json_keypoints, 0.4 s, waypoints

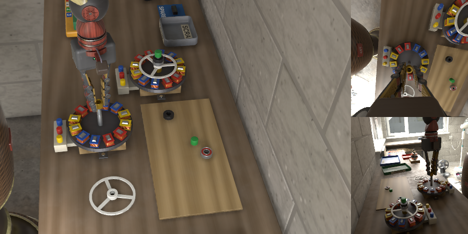R 434 -27 134, 0 0 -100, 99 13 0, 20. Camera 356 -916 984, 21 66 -72, 96 -26 4
{"arm": {"points": [434.4, -26.6, 253.7, 414.6, -29.2, 133.8, 453.8, -24.0, 133.7]}}

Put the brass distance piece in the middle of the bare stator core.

{"arm": {"points": [433.9, -26.8, 245.5, 416.5, -29.2, 125.5, 451.0, -24.6, 125.4]}}
